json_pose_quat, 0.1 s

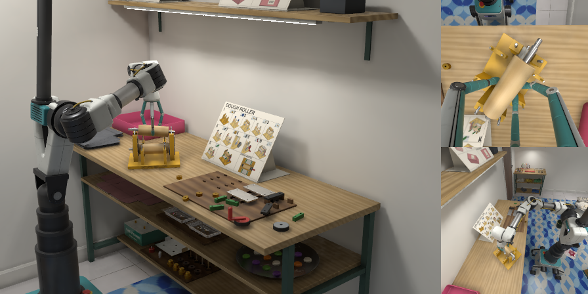R 597 213 953, -1 1 -100, 50 86 0, 40, tips 0 -44 199, 14 10 202, -14 10 202. Base. Camera -722 -2022 1663, 58 76 -29, 79 -61 -1
{"arm": {"position": [0.597, 0.213, 0.953], "rotation": [0.005, -0.261, -0.965, -0.001], "gripper": 0.040, "thumb": [0.000, -0.044, 0.199], "index": [0.014, 0.010, 0.202], "middle": [-0.014, 0.010, 0.202]}, "base": [0.000, 0.000, 0.000]}

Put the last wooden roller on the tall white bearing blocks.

{"arm": {"position": [0.594, 0.212, 0.953], "rotation": [-0.022, -0.259, -0.966, 0.010], "gripper": 0.025, "thumb": [0.000, -0.032, 0.198], "index": [0.010, 0.000, 0.199], "middle": [-0.012, 0.003, 0.200]}}
